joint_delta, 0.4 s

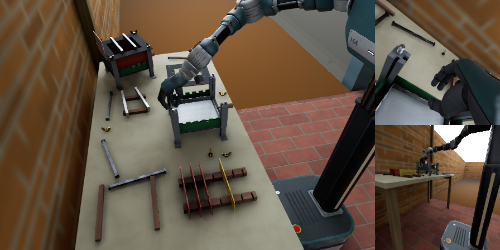R joints 68 44 -89 81 39 -45 60, 676 -200 924, 9 1 -100, 100 -2 9, 21, tips 15 29 124, 24 65 125, 6 65 125, -10 41 66, -22 39 59. Torso joints 802. Base. Camera 737 644 1594, -10 -72 -68, -98 18 -4

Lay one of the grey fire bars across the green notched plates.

R500497499494503502497500t500500500i500500500m500500500r500500500l501500500 B528500499
